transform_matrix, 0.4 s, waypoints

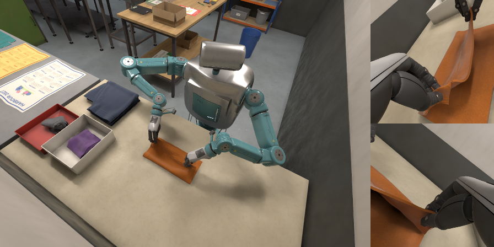R 545 -103 868, 35 22 -91, 89 23 39, 0, tips 16 40 126, 23 52 126, 5 48 125. L 537 126 864, 7 -13 -99, -80 58 -13, 1, tips 17 -41 123, 21 -58 125, 4 -56 125. Base. Camera 907 268 1684, -54 -29 -79, -55 83 7
right matrix: -0.296 0.890 0.347 0.545 0.948 0.228 0.224 -0.103 0.120 0.395 -0.911 0.868; gripper: 0.000; thumb: 0.016 0.040 0.126; index: 0.023 0.052 0.126; middle: 0.005 0.048 0.125
left matrix: -0.593 -0.802 0.070 0.537 -0.803 0.583 -0.127 0.126 0.062 -0.131 -0.989 0.864; gripper: 0.001; thumb: 0.017 -0.041 0.123; index: 0.021 -0.058 0.125; middle: 0.004 -0.056 0.125
base: 0.000 0.000 0.000

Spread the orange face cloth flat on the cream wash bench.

right matrix: -0.317 0.858 0.404 0.523 0.945 0.249 0.213 -0.103 0.082 0.449 -0.890 0.841; thumb: 0.018 0.068 0.114; index: 0.019 0.033 0.118; middle: 0.005 0.040 0.121
left matrix: -0.646 -0.761 0.057 0.518 -0.763 0.642 -0.072 0.127 0.019 -0.090 -0.996 0.839; gripper: 0.000; thumb: 0.018 -0.060 0.115; index: 0.020 -0.043 0.120; middle: 0.005 -0.050 0.122
